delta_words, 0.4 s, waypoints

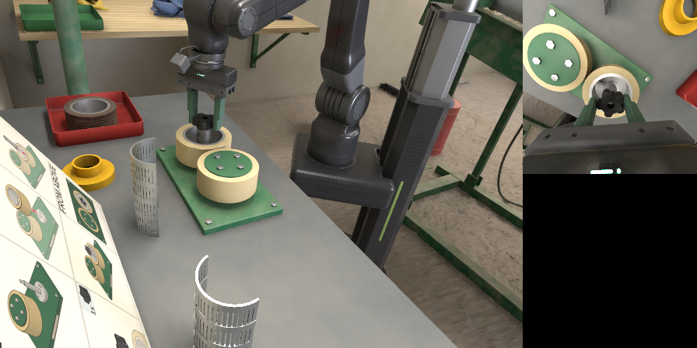R -77 376 742, 0 100 0, -92 0 38, 47. Camera 494, 6 56 83, 99 -11 0

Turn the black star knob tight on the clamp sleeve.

R right 0 tipaway 0 open 16
